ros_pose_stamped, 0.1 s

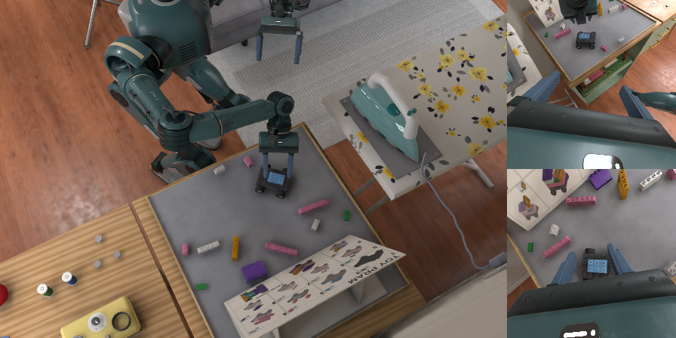R 546 -238 120, 32 -55 -77, -87 -49 -1, 57. L 376 56 215, 33 -70 -63, -94 -22 -25, 110. Base. Camera 779 -800 1391, -21 38 -90, 86 51 1
right_pose: {position: {x: 0.5465, y: -0.2377, z: 0.1202}, orientation: {x: 0.811, y: -0.476, z: 0.297, w: 0.166}}
right_gripper: {position: 0.0570}
left_pose: {position: {x: 0.3755, y: 0.0564, z: 0.2152}, orientation: {x: 0.675, y: -0.601, z: 0.394, w: 0.168}}
left_gripper: {position: 0.1100}
base: {forward: 0.0000, left: 0.0000, turn_left: 0.000}

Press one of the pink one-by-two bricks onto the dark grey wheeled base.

right_pose: {position: {x: 0.5501, y: -0.2495, z: 0.1258}, orientation: {x: 0.847, y: -0.407, z: 0.310, w: 0.144}}
left_pose: {position: {x: 0.3835, y: 0.0322, z: 0.2044}, orientation: {x: 0.701, y: -0.572, z: 0.394, w: 0.164}}
left_gripper: {position: 0.0700}
base: {forward: -0.0001, left: 0.0000, turn_left: 0.000}
